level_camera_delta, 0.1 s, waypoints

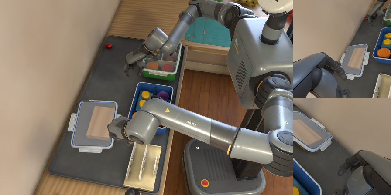R -57 1024 972, -1 100 -8, -100 -1 -1, 16, tips 16 24 123, 26 70 124, 6 43 75, -13 40 67. L -70 860 514, 0 100 -1, 69 0 -72, 10, tips 17 -28 123, 25 -65 125, 6 -44 75, -13 -40 67. Camera 1126, 0 78 63, 100 0 0

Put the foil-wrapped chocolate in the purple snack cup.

R462501582497511500503t500498500i500501500m500500500r500499500 L500500500500500500499t500500501i500500500m500500500r500500499
